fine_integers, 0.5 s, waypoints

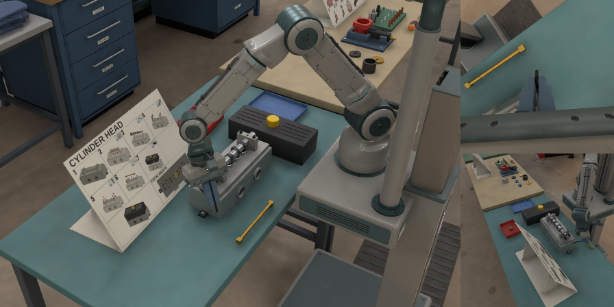R 336 407 138, -28 5 -96, 46 88 -9, 4. Camera -289 1296 1144, 43 -66 -61, -84 -54 0
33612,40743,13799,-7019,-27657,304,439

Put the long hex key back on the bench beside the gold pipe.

29510,49163,6094,-13541,-22591,2343,0
